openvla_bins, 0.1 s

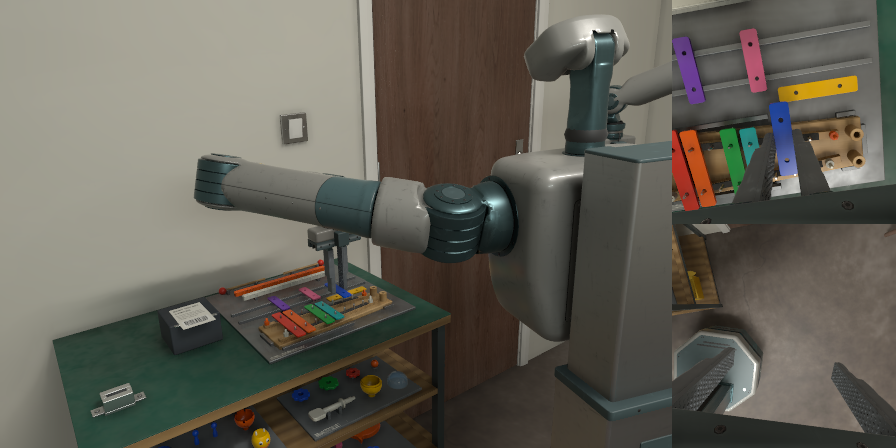R 710 -65 1382, 6 95 30, 96 -13 23, 128. L 4 160 1341, 6 95 31, 85 -21 49, 23. Base. Camera 1421, -6 -95 -30

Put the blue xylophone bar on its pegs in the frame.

128 128 128 128 128 128 255 128 133 123 128 127 128 0 128 128 128
